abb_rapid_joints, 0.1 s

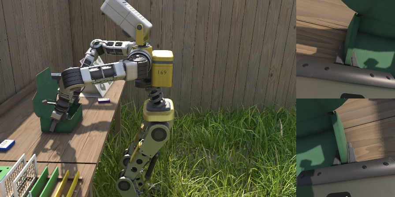R joints 92 18 -126 94 -122 53 -85, 503 -78 804, 42 0 -91, -1 -100 0, 10. L joints 89 33 -122 99 54 -52 85, 505 152 803, 42 0 -91, 0 -100 0, 9. Torso joints 408. Base. Camera -32 1484 1483, 2 -94 -35, -100 -3 2
T_ROB_R: MoveAbsJ [91.7,18.5,-125.7,94.3,-122.2,52.6,-85.2], vmax, fine, tool0;
T_ROB_R: g_MoveTo 9.6;
T_ROB_L: MoveAbsJ [88.9,33.1,-121.8,98.9,53.9,-52.3,84.7], vmax, fine, tool0;
T_ROB_L: g_MoveTo 8.8;
Set_torso [408.0];
Set_base [0.0,0.0,0.0];

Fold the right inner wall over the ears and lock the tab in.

T_ROB_R: MoveAbsJ [91.4,21.7,-126.5,92.2,-121.9,49.7,-89.4], vmax, fine, tool0;
T_ROB_R: g_MoveTo 8.3;
T_ROB_L: MoveAbsJ [87.2,27.8,-120.1,93.6,54.9,-52.6,84.7], vmax, fine, tool0;
T_ROB_L: g_MoveTo 0.0;
Set_torso [409.0];
